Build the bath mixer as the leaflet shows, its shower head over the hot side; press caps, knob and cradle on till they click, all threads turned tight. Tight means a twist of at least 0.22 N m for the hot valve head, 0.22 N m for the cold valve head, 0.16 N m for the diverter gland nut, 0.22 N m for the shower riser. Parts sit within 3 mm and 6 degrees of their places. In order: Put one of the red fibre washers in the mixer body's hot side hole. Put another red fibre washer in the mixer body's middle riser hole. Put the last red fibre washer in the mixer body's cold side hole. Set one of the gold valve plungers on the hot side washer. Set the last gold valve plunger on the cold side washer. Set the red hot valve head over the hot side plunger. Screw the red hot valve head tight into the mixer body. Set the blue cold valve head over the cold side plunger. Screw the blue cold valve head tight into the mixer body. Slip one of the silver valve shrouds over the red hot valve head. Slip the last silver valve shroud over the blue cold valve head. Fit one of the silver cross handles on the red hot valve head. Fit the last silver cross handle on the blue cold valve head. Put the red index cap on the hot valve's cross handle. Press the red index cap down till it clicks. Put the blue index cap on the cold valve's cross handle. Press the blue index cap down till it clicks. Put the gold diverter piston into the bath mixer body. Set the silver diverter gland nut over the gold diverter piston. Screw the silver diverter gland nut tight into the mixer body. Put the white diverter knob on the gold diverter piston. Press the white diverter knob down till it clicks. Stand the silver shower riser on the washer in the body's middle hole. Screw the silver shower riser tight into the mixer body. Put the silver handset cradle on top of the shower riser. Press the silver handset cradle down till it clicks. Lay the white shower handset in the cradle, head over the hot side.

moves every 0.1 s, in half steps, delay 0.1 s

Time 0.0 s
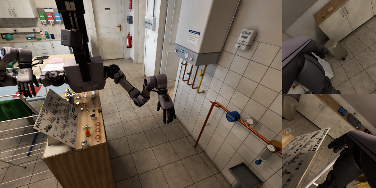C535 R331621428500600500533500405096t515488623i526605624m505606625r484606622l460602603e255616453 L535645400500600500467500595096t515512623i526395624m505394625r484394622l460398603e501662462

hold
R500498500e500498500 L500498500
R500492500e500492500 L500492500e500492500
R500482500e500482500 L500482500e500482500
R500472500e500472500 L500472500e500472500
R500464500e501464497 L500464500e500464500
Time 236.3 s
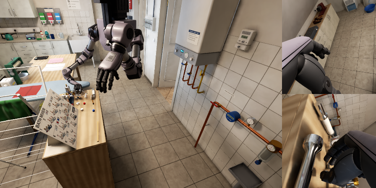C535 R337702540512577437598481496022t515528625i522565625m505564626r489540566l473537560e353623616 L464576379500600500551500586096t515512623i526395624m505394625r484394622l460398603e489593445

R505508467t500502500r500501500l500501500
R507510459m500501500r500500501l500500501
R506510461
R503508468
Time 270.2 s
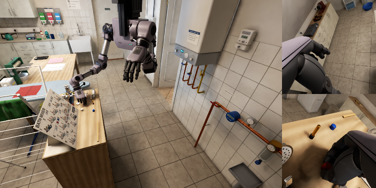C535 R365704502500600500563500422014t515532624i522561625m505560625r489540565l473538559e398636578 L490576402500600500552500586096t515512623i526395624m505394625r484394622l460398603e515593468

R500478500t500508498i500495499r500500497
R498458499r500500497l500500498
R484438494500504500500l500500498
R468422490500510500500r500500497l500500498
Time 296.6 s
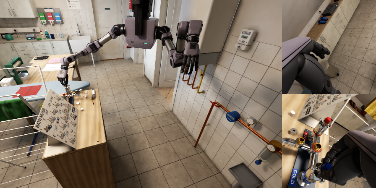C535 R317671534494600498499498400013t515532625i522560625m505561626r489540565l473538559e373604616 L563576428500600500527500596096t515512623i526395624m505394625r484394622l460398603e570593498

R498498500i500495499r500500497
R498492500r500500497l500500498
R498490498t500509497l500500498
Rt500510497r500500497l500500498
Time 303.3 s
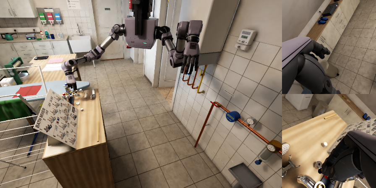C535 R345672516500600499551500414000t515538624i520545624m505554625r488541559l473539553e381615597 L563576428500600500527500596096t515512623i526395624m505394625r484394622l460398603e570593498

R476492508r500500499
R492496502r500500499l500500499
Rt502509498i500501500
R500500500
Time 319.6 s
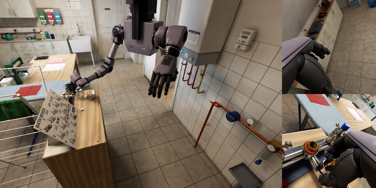C535 R338685517497600499425498566037t515521624i523574626m505573625r489540565l473537559e418635558 L519576372500600500551500586096t515512623i526395624m505394625r484394622l460398603e544593438

R498500499500558500500
R498500499500572500500
R500498500500572500500
R500498500502562499500
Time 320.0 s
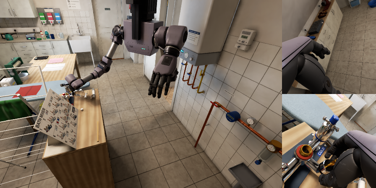C535 R337685517497600500465499594037t515521624i523574626m505573625r489540566l473538559e411628545 L519576372500600500551500586096t515512623i526395624m505394625r484394622l460398603e544593438

R500498506500544500500
R499498517496520499500
R496500524493504496500
R487502520491498496500
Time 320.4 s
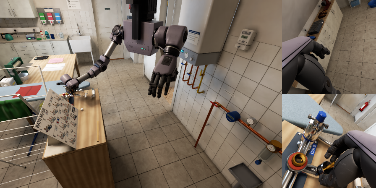C535 R337684520498600498485501599040t515518625i523574626m505573625r489540566l473538559e407626544 L519576372500600500551500586096t515512623i526395624m505394625r484394622l460398603e544593438

R482502516491500496500
R481502520491500496500t501505500
R484504523491500496500t502508500
R491504527491500496500t502511499
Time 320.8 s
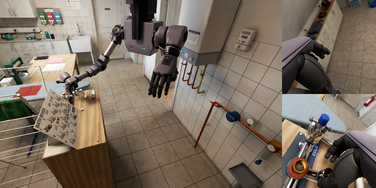C535 R334685522500600491485509598046t515512625i523574626m505573625r489540566l473538559e404626549 L519576372500600500551500586096t515512623i526395624m505394625r484394622l460398603e544593438

R502504529491498496500t501514499
R510506528491498496500t499515498
R521506523493498496500t495515498
R527506513495498497500t492511498
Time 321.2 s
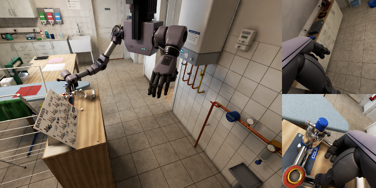C535 R333685526501599484485516598038t523520625i523574626m505573625r489540566l473538559e404627555 L518576372500600500551500586096t515512623i526395624m505394625r484394622l460398603e544593438

R530506504
R525504493t492498500
R518502484t495495501
R513502480t496491501
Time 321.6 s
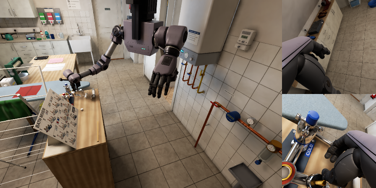C535 R338685527502599483485517597025t513533622i523574626m505573625r489540566l473538559e406630560 L519577372500600500551500586096t515512623i526395624m505394625r484394622l460398603e544593438

R506502476t499489502
R497500474t501487502
R491498476t503487502
R482498482t506490501
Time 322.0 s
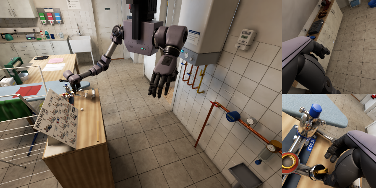C535 R340686523503599483485517597035t508523623i523574626m505573625r489540566l473538559e408630556 L519576372500600500551500586096t515512623i526395624m505394625r484394622l460398603e544593438

R477498492t507495501
R477500498t506499501
R479500506t504502501
R483500513t503505500
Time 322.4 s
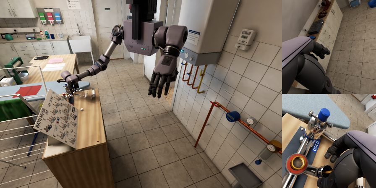C535 R335686521502599483485517597045t516513625i523574626m505573625r489540566l473538559e405627552 L519576372500600500551500586096t515512623i526395624m505394625r484394622l460398603e544593438

R490500517t502507500
R498502521t500508499
R503502524t499510499
R511502524t497512499
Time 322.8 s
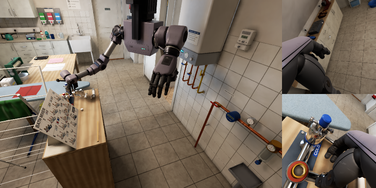C535 R333686524502598483485517597045t520513625i523574626m505573625r489540566l473538559e404627554 L519576372500600500551500586096t515512623i526395624m505394625r484394622l460398603e544593438

R520502519t494513498
R527504513499498498500t493510498
R531506506t488507498
R532506495t489500500
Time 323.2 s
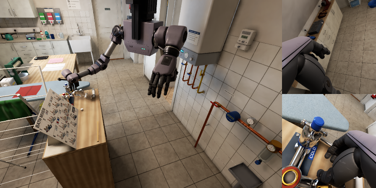C535 R335685528502599483485517597029t521529623i523574626m505573625r489540566l473538559e405629559 L518576372500600500551500586096t515512623i526395624m505394625r484394622l460398603e544593438

R524504483t492495501
R514502477t495492502
R506502476t498489502
R499502473t500488502
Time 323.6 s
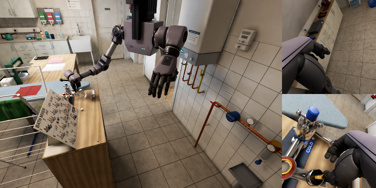C535 R340686525503599483485517597029t509529623i523574626m505573625r489540566l473538559e408630558 L519577372500600500551500586096t515512623i526395624m505394625r484394622l460398603e544593438

R491500476t503487502
R484498480t505490501
R478498489t507495501
R479500498t506500500
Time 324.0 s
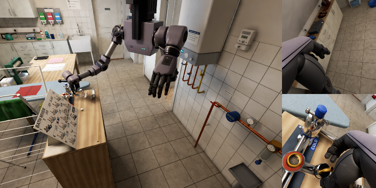C535 R337686521503598483484517597044t512514624i523574626m505573625r489540566l473538559e406628553 L519576372500600500551500586096t515512623i526395624m505394625r484394622l460398603e544593438

R481500507t505503500
R483500513t503505500
R488500518t502507500
R496500522t501508500
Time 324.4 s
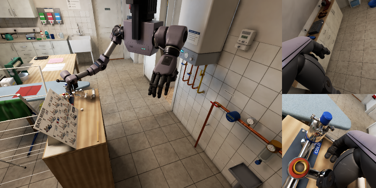C535 R333686522502598482484518597045t517513625i523574626m505573625r489540566l473538559e404627553 L519576372500600500551500586096t515512623i526395624m505394625r484394622l460398603e544593438

R505502524t500510499
R511502524t498512499
R520502519t495513499
R527504513t493510499
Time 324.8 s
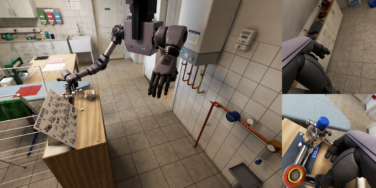C535 R334685526501598482485518597040t525519625i523574626m505573625r489540566l473538559e404628557 L518576372500600500551500586096t515512623i526395624m505394625r484394622l460398603e544593438

R531506508t488509498
R532508497t486503499
R527506484t490496500
R516502477t494492501
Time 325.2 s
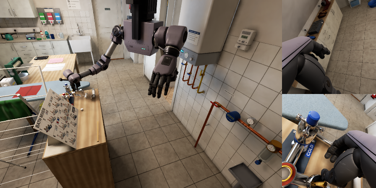C535 R339686527502599483485517597026t512533622i523574626m505573625r489540566l473538559e407630560 L519577372500600500551500586096t515512623i526395624m505394625r484394622l460398603e544593438

R509502479t497489502
Rt500487502
Rt503487502
Rt505490502
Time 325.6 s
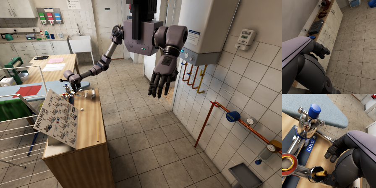C535 R340686524503599483484517597035t508523623i523574626m505573625r489540566l473538559e408630558 L519576372500600500551500586096t515512623i526395624m505394625r484394622l460398603e544593438

Rt506492501
R499498496t506495501
Rt507497501
Rt507500501
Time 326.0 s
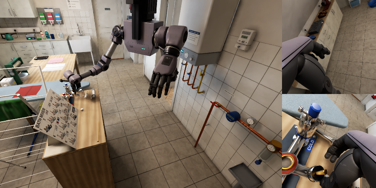C535 R340686524503598483484517597042t512516625i523574626m505573625r489540566l473538559e408630558 L519576372500600500551500586096t515512623i526395624m505394625r484394622l460398603e544593438

Rt507501500
Rt506503500
Rt506505500
Rt506506500
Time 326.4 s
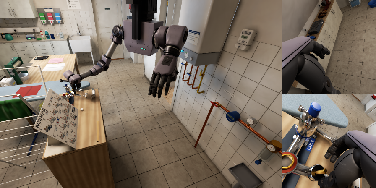C535 R340686524503598483484517597043t513516625i523574626m505573625r489540566l473538559e408630558 L519576372500600500551500586096t515512623i526395624m505394625r484394622l460398603e544593438

R495498495t506506499
R490498488t507507499
R485498483t507507499
R479496485t507507499
R477496494
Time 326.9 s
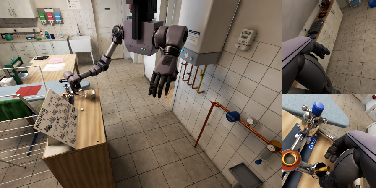C535 R340687522503598483484518597041t514518624i523574626m505573625r489540566l473538559e407630555 L519576372500600500551500586096t515512623i526395624m505394625r484394622l460398603e544593438

R475498501500502500500t505509499
R477498508
R480498516t501510499
R489500522t499510499
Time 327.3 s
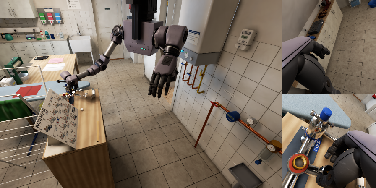C535 R334686521503598482484518597039t521519624i523574626m505573625r489540566l473538559e404626552 L519576372500600500551500586096t515512623i526395624m505394625r484394622l460398603e544593438

R498502521t497508499
R505502524t495507499
R513504523t494504499
R521504515t493501500
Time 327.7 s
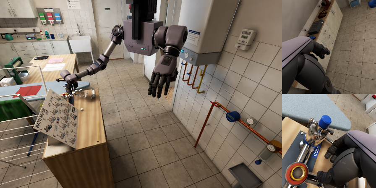C535 R333686526502598483485518597032t521526624i523574626m505573625r489540566l473538559e404628557 L519576372500600500551500586096t515512623i526395624m505394625r484394622l460398603e544593438

R525504507t492498500
R525504499t492495501
R524504491t493492501
R522504483t495489501
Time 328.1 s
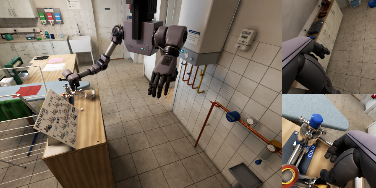C535 R337686528502598483485517597027t515531623i523574626m505573625r489540566l473538559e406630560 L519577372500600500551500586096t515512623i526395624m505394625r484394622l460398603e544593438

R518504476t497487502
R509502473t499485502
R498500471t502485502
R489498476t504488501
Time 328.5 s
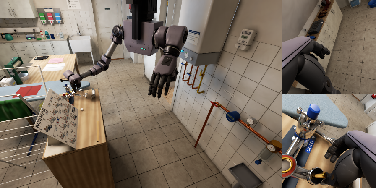C535 R340686525503598483485517597034t509524624i523574626m505573625r489540566l473538559e408630558 L519577372500600500551500586096t515512623i526395624m505394625r484394622l460398603e544593438

R485498483t506494501
R483500492t505499500
R481502499t503505500
R481500505t501507500
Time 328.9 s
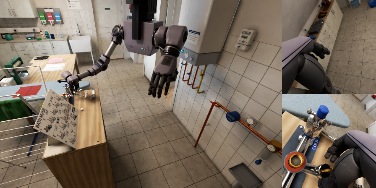C535 R337686521503598483485518597045t514513625i523574626m505573625r489540566l473538559e406628553 L519576372500600500551500586096t515512623i526395624m505394625r484394622l460398603e544593438

R483500513t500508500
R489500520t500509499
R496500522t500510499
R503502526t499512499
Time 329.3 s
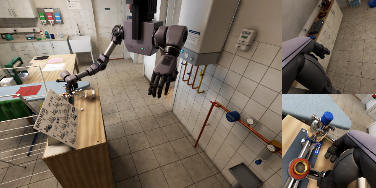C535 R333686522503598482485518597045t516513625i523574626m505573625r489540566l473538559e404626553 L519576372500600500551500586096t515512623i526395624m505394625r484394622l460398603e544593438

R511502526t498514498
R521504523t495515498
R528506517t492515498
R532506510t491513498
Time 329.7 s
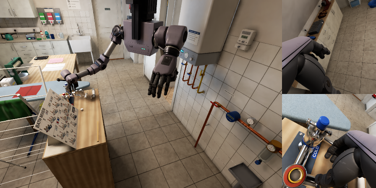C535 R334686526502598482485518597041t525517625i523574626m505573625r489540566l473538559e404628558 L518576372500600500551500586096t515512623i526395624m505394625r484394622l460398603e544593438

R535506505
R535508498t485513497
R533508493t481512497
R530510487t478510498
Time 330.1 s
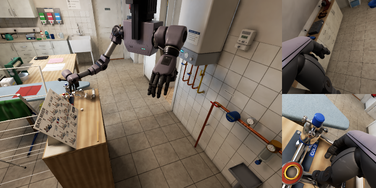C535 R336685524501598482486518597035t531523624i523574626m505573625r489540566l473538559e406629557 L518576372500600500551500586096t515512623i526395624m505394625r484394622l460398603e544593438

R525512487t477506498
R521512486t477502499
R515512487t477497500
R510512491t479493501
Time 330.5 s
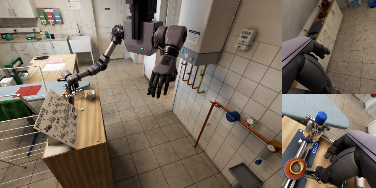C535 R335685522501598483486517598025t527533622i523574626m505573625r489540566l473538559e405628553 L518576372500600500551500586096t515512623i526395624m505394625r484394622l460398603e544593438

R505512496t480489501
R503512503t479486501
R503512510t481484501
R508512512t483484501
